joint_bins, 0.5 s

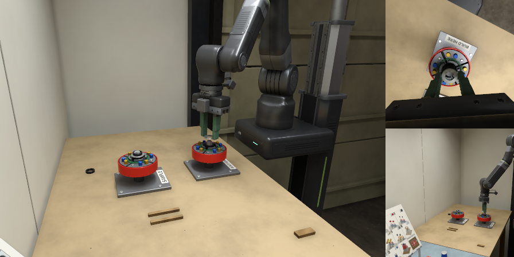R joints -34 30 111 0 39 5, 393 148 121, 0 0 -100, -48 88 0, 35. Torso joints 477. Base. Camera 690 882 395, -30 -90 -31, -95 31 1

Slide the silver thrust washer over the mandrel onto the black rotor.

128 131 129 128 124 128 1 128 128 128 128
